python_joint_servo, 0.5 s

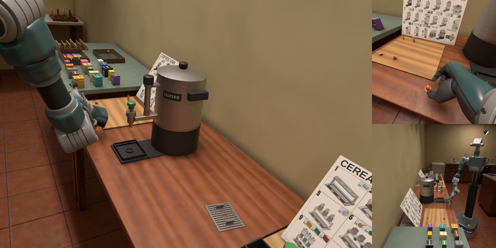R joints 19 10 -37 76 -20 -56 106, 611 -57 51, 39 34 -86, 65 -76 0, 15, tips 15 26 125, 15 67 126, 6 44 74, -10 40 66, -21 39 59. Torso joints 810. Base. Camera -438 -591 656, 89 11 -45, 18 -98 12
arm.servo_j([0.328, 0.181, -0.652, 1.318, -0.358, -0.986, 1.858])
arm.gripper.move(0.015)
arm.move_thumb(0.015, 0.026, 0.125)
arm.move_index(0.015, 0.067, 0.126)
arm.move_middle(0.006, 0.044, 0.074)
arm.move_ring(-0.010, 0.040, 0.066)
arm.move_little(-0.021, 0.039, 0.059)
torso.move(0.810)
base.move(0.000, 0.000, 0.000)

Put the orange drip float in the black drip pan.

arm.servo_j([0.360, 0.135, -0.655, 1.170, -0.399, -0.894, 1.898])
arm.gripper.move(0.014)
arm.move_thumb(0.014, 0.026, 0.124)
arm.move_index(0.015, 0.068, 0.125)
arm.move_middle(0.006, 0.044, 0.075)
arm.move_little(-0.021, 0.039, 0.060)
